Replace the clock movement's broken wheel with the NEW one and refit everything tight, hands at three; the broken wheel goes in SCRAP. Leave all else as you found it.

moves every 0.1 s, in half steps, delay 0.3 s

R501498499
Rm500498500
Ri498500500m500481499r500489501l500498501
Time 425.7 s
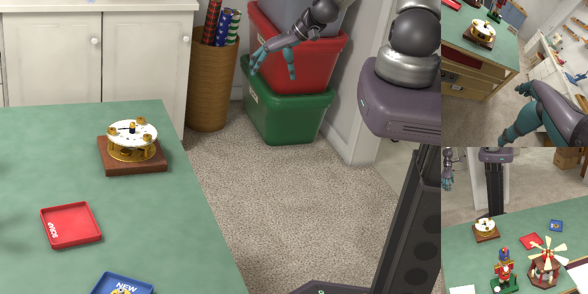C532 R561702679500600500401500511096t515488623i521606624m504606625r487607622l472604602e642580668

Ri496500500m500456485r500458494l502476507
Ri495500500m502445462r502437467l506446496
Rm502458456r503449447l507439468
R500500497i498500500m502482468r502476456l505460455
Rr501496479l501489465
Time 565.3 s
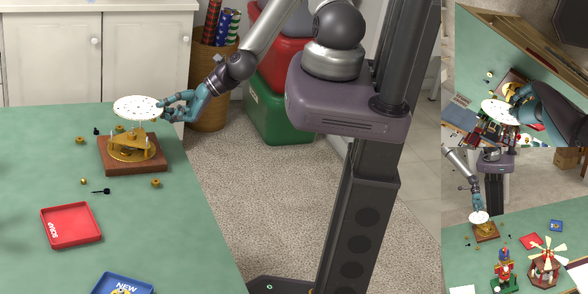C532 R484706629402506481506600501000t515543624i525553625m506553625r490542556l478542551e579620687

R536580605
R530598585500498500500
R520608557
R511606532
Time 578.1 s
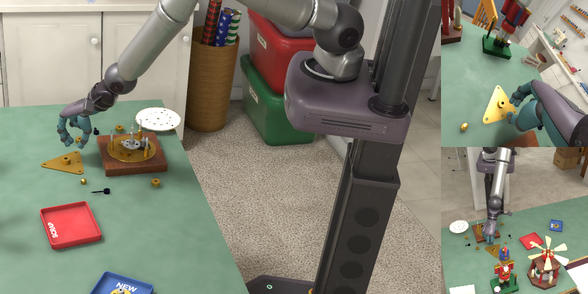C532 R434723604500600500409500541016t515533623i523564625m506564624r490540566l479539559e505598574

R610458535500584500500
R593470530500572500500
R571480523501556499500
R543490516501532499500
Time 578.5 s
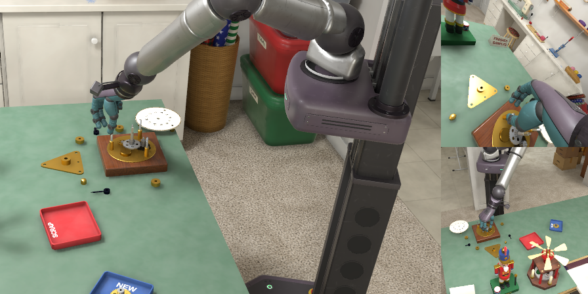C532 R455712610500600499444501583022t515528624i524566626m506566625r490540566l478539560e522602543

R522496509501516499500
hold
hold
hold
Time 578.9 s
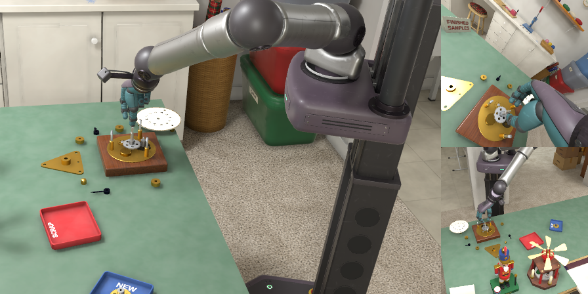C532 R466709614500600499471500596023t515528624i524566626m506566625r490540566l478539560e527608536

hold
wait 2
R503514503500498500500
R502530504
R502546504
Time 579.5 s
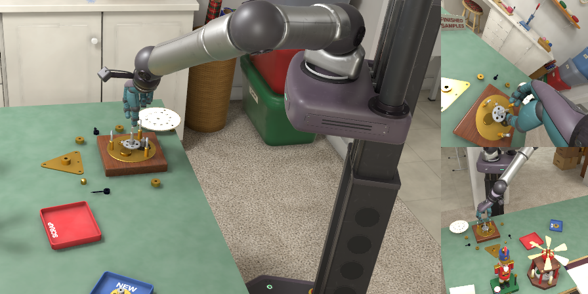C532 R466709614500600500473500596023t515528624i524566626m506566625r490540566l478539560e528609535

R500554503
R503558500
R504556501
R504546501
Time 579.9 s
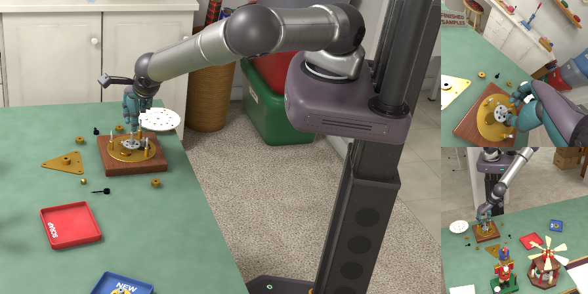C532 R466716614500600500472500596023t515528624i524566626m506566625r490540566l478539560e525613536

R503532503t500505500i500494500m500495500
R501518501
Rt500505500i500493500m500495500
Rt500504500i500493500m500495500
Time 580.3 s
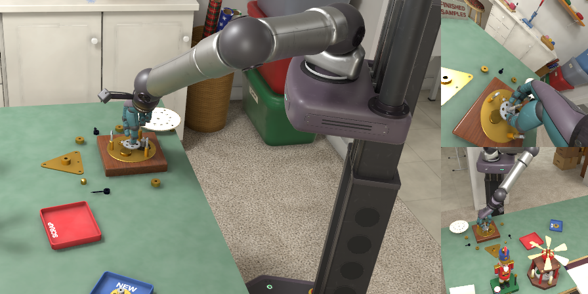C532 R466724614500600500472500596021t515529624i524565626m506565625r490540566l478539560e523619536

Rt500504500i500493500m500495500
Rt500504500i500493499m500495500
Rt500501500i499497499m500499500
Rt501507498i498496498m500497498r500500499l501500499
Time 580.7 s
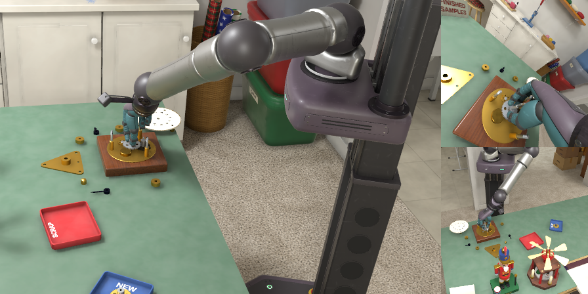C532 R466725614500600500472500596008t515534624i524557626m506558626r490540566l478539560e523619536

Rt502514495i498494497m500494496r500500497l501500497
R503492503t502517494i498491497m500492496
R503482503r500500497
R503464503i498491497m499491496r500500497l501500498
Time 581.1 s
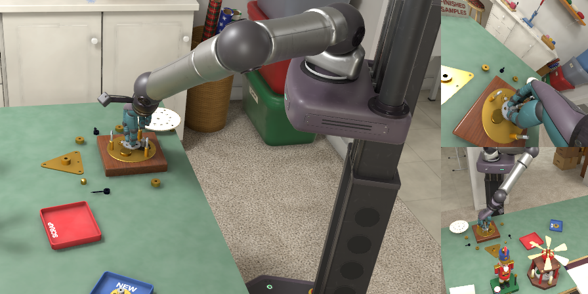C532 R466725614500600500472500596005t515536624i524555626m506557625r490540565l479539559e523619536

R501450501l501500498
R503440500r500500497l500500498
R504438501r500500497l500500498
R503442503
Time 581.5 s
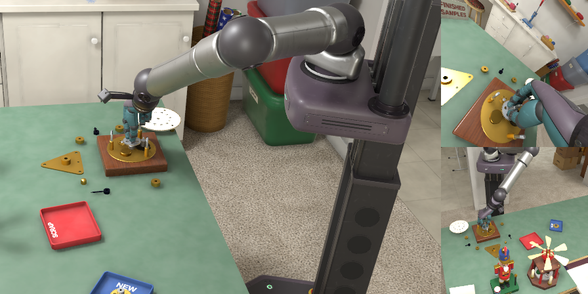C532 R466722614500600500472500596004t516536624i524554626m506557625r490540562l479539556e523617536

R503448503t500515494r500501497l500501498
R501466501
hold
R501494501r499501499l500501499
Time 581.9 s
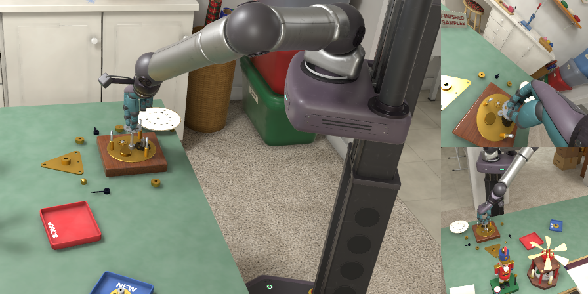C532 R466712614500600500472500596003t516537624i524553626m505557625r491540559l479539554e526610536

hold
hold
Rr500501499l500501499
hold
hold
